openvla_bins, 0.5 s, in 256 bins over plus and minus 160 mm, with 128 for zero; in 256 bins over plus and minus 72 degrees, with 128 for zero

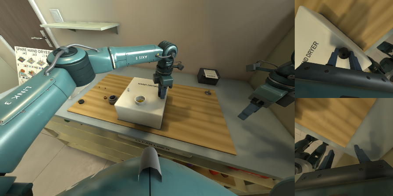R 365 51 353, 0 73 68, 89 -31 34, 64. L 72 -21 507, 0 74 68, 19 67 -72, 33. Base. Head 1 43. Camera 485, 0 -73 -68

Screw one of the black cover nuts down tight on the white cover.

128 128 128 128 128 128 148 128 128 128 129 200 195 62 128 128 128 128 128
